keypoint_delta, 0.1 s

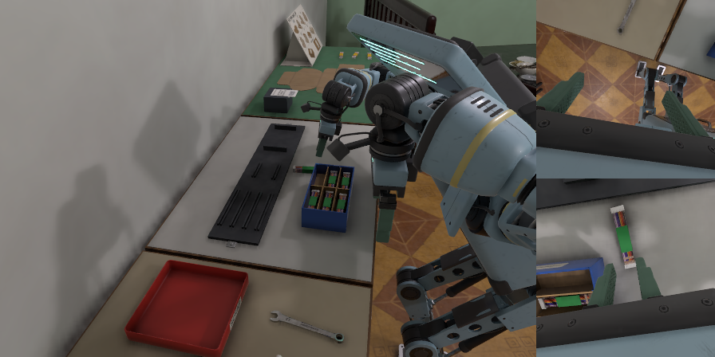R 146 690 1196, -22 97 3, 15 0 99, 29. L 179 451 557, 0 100 0, 17 0 98, 110. Base. Camera 781, -2 55 83, 100 4 0

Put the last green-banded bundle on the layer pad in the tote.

R508521500500500500500500500 L500500500 B500500500
